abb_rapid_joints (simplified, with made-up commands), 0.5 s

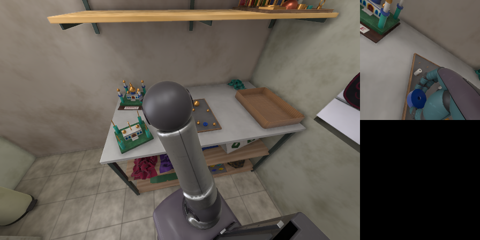R joints -19 24 -28 99 -14 27 40, 593 -76 933, 0 -1 -100, 84 -54 0, 33, tips 15 22 124, 24 70 125, 6 70 125, -10 42 57, -21 41 51. Torso joints 577. Base. Camera 14 115 1466, 62 -33 -71, -47 -88 0
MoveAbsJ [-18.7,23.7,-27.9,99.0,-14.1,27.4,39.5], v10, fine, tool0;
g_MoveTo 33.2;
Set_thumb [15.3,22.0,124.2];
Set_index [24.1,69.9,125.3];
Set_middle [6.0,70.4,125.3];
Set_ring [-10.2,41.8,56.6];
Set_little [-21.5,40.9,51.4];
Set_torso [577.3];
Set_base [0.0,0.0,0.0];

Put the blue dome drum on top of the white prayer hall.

MoveAbsJ [-21.8,17.8,-15.2,96.8,-11.0,31.1,24.9], v300, fine, tool0;
g_MoveTo 18.7;
Set_thumb [16.8,41.7,119.5];
Set_index [22.8,60.2,123.2];
Set_middle [5.8,59.9,122.1];
Set_ring [-10.4,42.1,56.4];
Set_little [-21.0,40.9,51.2];
Set_base [0.0,0.2,0.0];
